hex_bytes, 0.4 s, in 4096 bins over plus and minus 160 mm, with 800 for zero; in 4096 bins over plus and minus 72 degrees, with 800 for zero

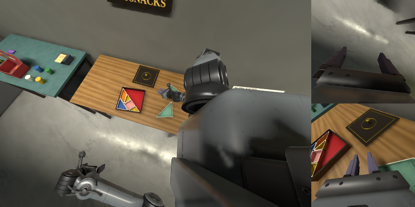R 41 852 456, -59 58 56, 74 11 66, 26. L -365 713 -127, -6 100 7, 100 6 -6, 94. Base. Head -83 69. Camera 1763, 0 93 36, 100 0 0

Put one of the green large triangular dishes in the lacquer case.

759C4D65382A8027DBB7D800800800800800800000800800800800800
